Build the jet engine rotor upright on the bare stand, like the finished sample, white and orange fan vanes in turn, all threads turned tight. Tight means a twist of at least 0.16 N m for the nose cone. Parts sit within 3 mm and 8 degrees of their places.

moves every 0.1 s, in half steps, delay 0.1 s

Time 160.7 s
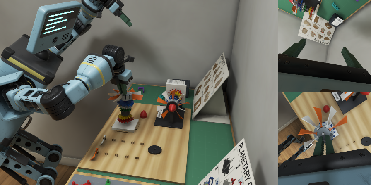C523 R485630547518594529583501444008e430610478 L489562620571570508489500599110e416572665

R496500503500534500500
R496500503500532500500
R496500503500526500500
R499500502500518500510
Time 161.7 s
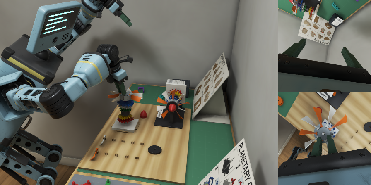C523 R484630548527594522562501422017e429608478 L489562620571570508489500599110e416572665

hold
R500484500499496502500e500488504
R499468497500492500500e499480506
R495460488500488500500
R489464474500484500521
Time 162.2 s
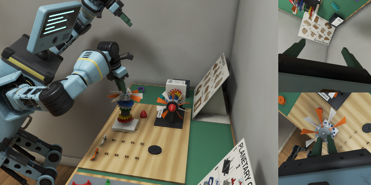C523 R484626547526594523565501424017e429606478 L489562621571570508489500599110e416572665

R477488448500480500500
R466514422500478500500
R461530406500476500500
R460534403500476500500
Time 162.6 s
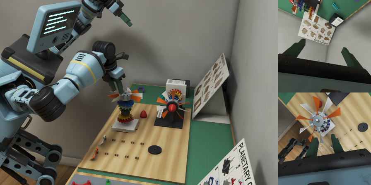C523 R478625534522594526576501435038e423608471 L489562621571570508489500599110e416572665

R460538403500474500500
R459546405498474499500
R462556411498474499500
R465566419500474500500
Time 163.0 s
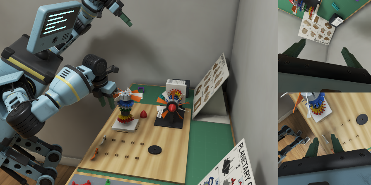C523 R469634514517594530587500451038e407617459 L489562620571570508489500599110e416572665

R468578427499474502500
R471586434499474502500
R476588443500474500500
R478586451498476499500
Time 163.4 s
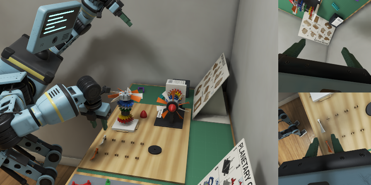C523 R463651499510594533595501468038e392624452 L489562620571570508489500599110e416572665

R484566465498482499500
R491542478500488500500
R495520488
hold
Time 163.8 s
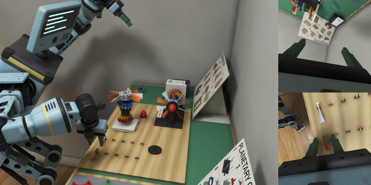C523 R459664492506594534598501480038e384626450 L489562620571570508489500599110e416572665

R500500500
hold
R501500503500500500481
R501506507
R503512513
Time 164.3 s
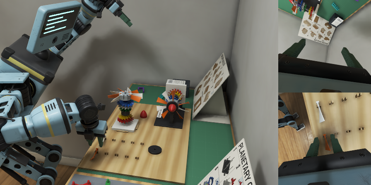C523 R459664492506594534598500480027e384626450 L489562620571570508489500599110e416572665

R503520515
R503524515
R502524510
R501520507
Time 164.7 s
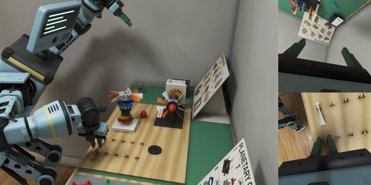C523 R460668495506594534598501480019e385626450 L489562620571570508489500599110e416572665

hold
hold
R500500500
R500500500499500497481
hold
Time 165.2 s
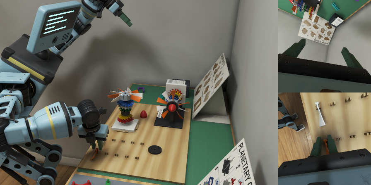C523 R460670496506594534598501480019e385627450 L489562620571570508489500599110e416572665

R500500500500500500500
hold
hold
hold
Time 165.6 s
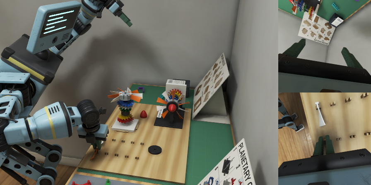C523 R460670496507594533598500480008e385627450 L489562620571570508489500599110e416572665

R500484500
R502462501
R507434513
R513414527
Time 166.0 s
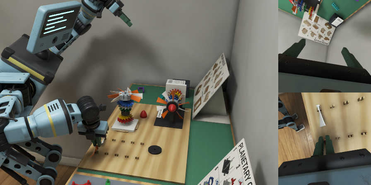C523 R460665496507594533598500480008e386626450 L489562620571570508489500599110e416572665

R518406539e551480515 Le500500500
R525404549
R529408558
R532418564
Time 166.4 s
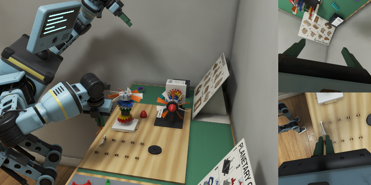C523 R465644505507594533598500480008e396622453 L489562620571570508489500599110e416572665

R537428573
R541438582
R545450588e574464554
R546458591e572460562
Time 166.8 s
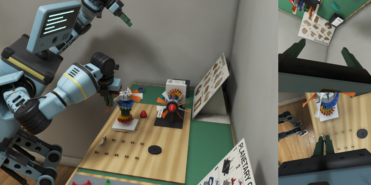C523 R473630521507594533598500480008e413616462 L489562620571570508489500599110e416572665

R548464594502500501500e567464566
R547470592
R539480576
R529494558
